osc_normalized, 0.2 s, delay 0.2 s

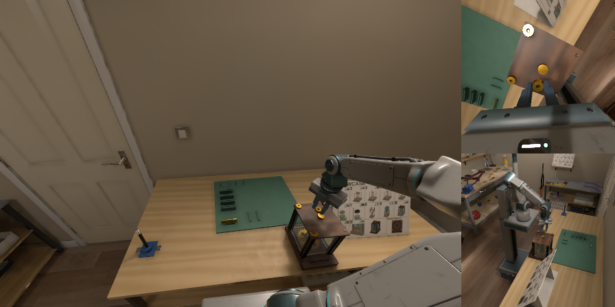R 378 -251 277, 0 0 -100, -86 -50 0, 23. Base. Camera 12 142 811, 83 -7 -55, -9 -100 0

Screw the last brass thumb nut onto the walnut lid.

[-0.144, -0.179, -0.061, 0.006, -0.002, 0.239, 0.79, 0.000, 0.000, 0.000]
